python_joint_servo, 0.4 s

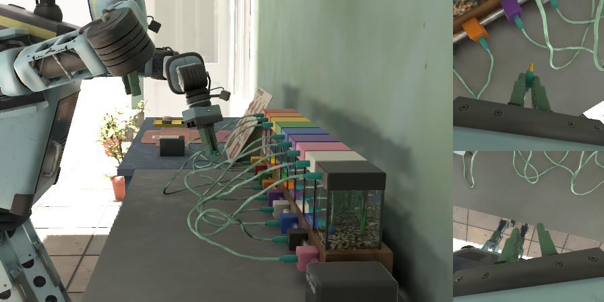R joints 119 41 -63 140 111 -101 76, 284 -138 1174, 19 10 -98, 44 -90 -1, 30. L joints 106 32 -94 110 75 -70 38, 477 60 991, 25 -23 -94, -68 -73 0, 12. Torso joints 476. Base. Camera 420 -1527 1294, 6 98 -19, 100 -6 1
right.servo_j([2.078, 0.715, -1.107, 2.436, 1.932, -1.761, 1.326])
right.gripper.move(0.030)
left.servo_j([1.846, 0.556, -1.638, 1.922, 1.317, -1.223, 0.666])
left.gripper.move(0.012)
torso.move(0.476)
base.move(0.000, 0.000, 0.000)

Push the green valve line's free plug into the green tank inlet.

right.servo_j([2.081, 0.715, -1.105, 2.435, 1.934, -1.762, 1.326])
left.servo_j([1.926, 0.462, -1.599, 1.586, 1.339, -1.368, 0.977])
left.gripper.move(0.000)
